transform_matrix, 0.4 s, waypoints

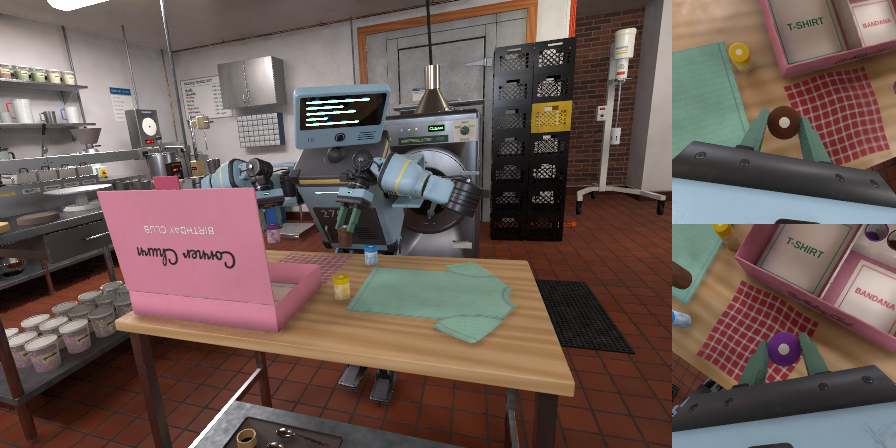R 438 -132 152, 36 35 -87, 70 -72 0, 41. L 434 123 153, 45 -22 -87, -44 -90 -1, 41. Base. Camera 1462 537 436, -89 -38 -24, -38 92 -7
right matrix: 0.620 0.698 0.359 0.438 0.603 -0.716 0.350 -0.132 0.501 -0.001 -0.865 0.152; gripper: 0.041
left matrix: 0.774 -0.442 0.452 0.434 -0.386 -0.897 -0.215 0.123 0.501 -0.008 -0.865 0.153; gripper: 0.041
base: 0.000 0.000 0.000

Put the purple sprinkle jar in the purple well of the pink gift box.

right gripper: 0.030
left matrix: 0.775 -0.442 0.452 0.434 -0.386 -0.897 -0.215 0.123 0.500 -0.008 -0.866 0.153; gripper: 0.030
base: 0.008 -0.041 0.002
